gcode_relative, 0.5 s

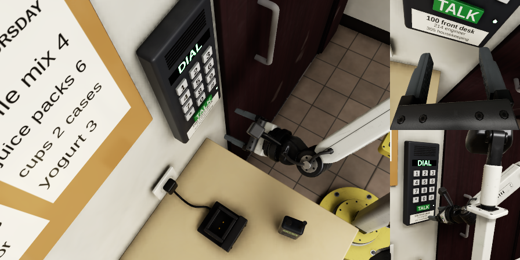R 488 288 295, 96 -1 -28, 11 -90 42, 52. Camera 306 555 1025, 32 -26 -91, -81 -57 -12

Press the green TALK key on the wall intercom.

G91 G1 X-54.3 Y2.1 Z4.1 A1.3 B14.1 C0.4 S68.0
